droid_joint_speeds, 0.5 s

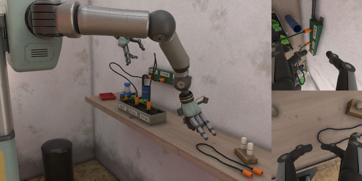R joints 90 36 -124 79 -51 -12 -129, 644 -332 881, 27 -16 -95, -13 -98 13, 20, tips 0 -20 129, 23 95 135, 0 18 131, -23 101 131. L joints 71 59 -60 96 -55 -6 -64, 703 258 1163, 62 -43 -66, 76 11 64, 53, tips 0 36 145, 23 -98 133, 0 -34 146, -23 -98 133. Torso joints 836. Base. Camera -140 -1134 1349, 49 83 -25, 86 -51 1

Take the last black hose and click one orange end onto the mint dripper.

[0.00, 0.01, 0.00, 0.00, 0.01, 0.00, -0.01, 0.84, 0.000, 0.000, 0.000, 0.000, 0.000, 0.000, 0.000, 0.000, 0.000, 0.000, 0.000, 0.000, 0.00, 0.00, 0.00, 0.00, 0.00, 0.00, 0.00, 0.58, 0.000, 0.000, 0.000, 0.000, 0.000, 0.000, 0.000, 0.000, 0.000, 0.000, 0.000, 0.000, 0.000, 0.000, 0.000, 0.000]
